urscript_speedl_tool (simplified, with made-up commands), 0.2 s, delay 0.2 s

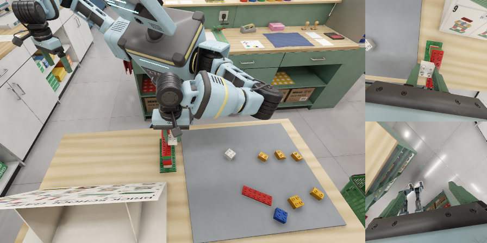R -534 405 702, 0 100 0, -87 0 49, 110. L -33 493 376, 1 100 0, -100 1 0, 31. Base. Camera 625, 0 73 68, 100 0 0

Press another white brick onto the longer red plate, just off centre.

right: speedl(in_tool([0.000, 0.000, 0.000, 0.00, 0.00, 0.00]), a=5)
right: rq_move(0)
left: speedl(in_tool([0.009, 0.019, 0.003, 0.02, 0.03, -0.09]), a=5)
left: rq_move(254)
set_base([0.000, 0.000, 0.00])
